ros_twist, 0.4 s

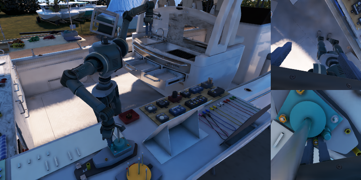R 325 -618 90, 0 0 -100, 21 -98 0, 12. L 312 276 536, 0 0 -100, 0 -100 0, 110. Base. Camera 689 -1257 865, -27 82 -51, 95 31 0

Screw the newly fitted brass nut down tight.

right_twist: {linear: {x: 0.001, y: 0.001, z: 0.001}, angular: {x: -0.01, y: 0.00, z: -0.56}}
right_gripper: {position: 0.027}
left_twist: {linear: {x: 0.000, y: 0.000, z: 0.000}, angular: {x: 0.00, y: 0.00, z: 0.00}}
left_gripper: {position: 0.110}
cmd_vel: {linear: {x: 0.000, y: 0.000}, angular: {z: 0.000}}
